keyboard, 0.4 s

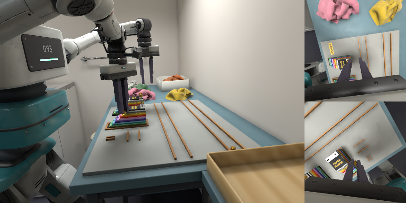R -120 196 656, 0 100 0, -63 0 -77, 13. L -33 136 918, 0 100 0, 100 0 9, 30. Base. Camera 294, -2 26 97, 100 7 0

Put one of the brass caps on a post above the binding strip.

R> d63 r32 w34 x13
